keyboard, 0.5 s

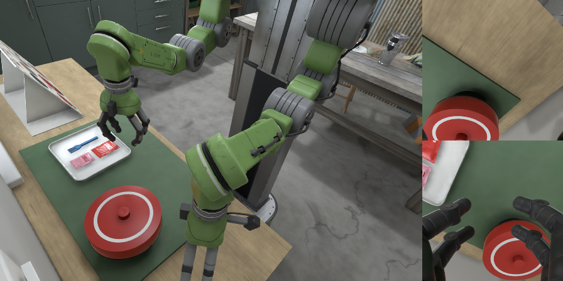R -182 489 524, 0 100 0, 98 0 -18, 44, tips 18 -30 146, 18 30 146, -18 30 147, -18 -30 146. L 37 520 239, 0 100 0, -15 0 -99, 126, tips 18 101 127, 18 -102 129, -18 -103 129, -18 102 129. Base. Camera 691, 7 68 73, 99 -11 0

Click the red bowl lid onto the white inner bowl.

esc
